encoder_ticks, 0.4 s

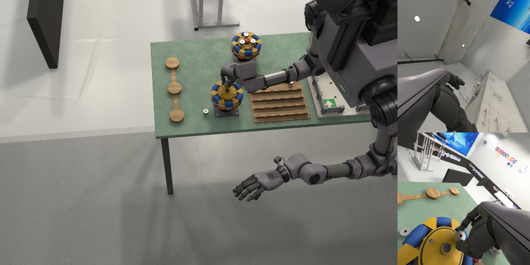R joints -18 2 112 -34 -87 80, 307 -385 952, 1 0 -100, 19 -98 0, 8, tips 14 30 124, 22 61 125, 5 45 63, -12 43 55, -28 41 51. L joints -18 8 125 158 25 -167, 484 216 1095, 72 25 -65, -69 13 -71, 96, tips 15 12 123, 26 -105 124, 5 -106 125, -16 -106 122, -40 -102 103. Torso joints 632. Base. Camera 877 718 2556, -19 -48 -86, -94 35 1
1842,2076,3323,1658,1060,2957,8,14,30,124,22,61,125,5,45,63,-12,43,55,-28,41,51,1842,2140,3472,3851,2332,147,96,15,12,123,26,-105,124,5,-106,125,-16,-106,122,-40,-102,103,632,0,0,2048

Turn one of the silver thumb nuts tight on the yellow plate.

1845,2075,3321,1657,1056,2961,12,14,27,124,22,64,126,5,44,63,-12,43,55,-28,41,51,1842,2140,3472,3851,2332,148,96,15,12,123,26,-105,124,5,-106,125,-16,-106,122,-40,-102,103,632,0,0,2048
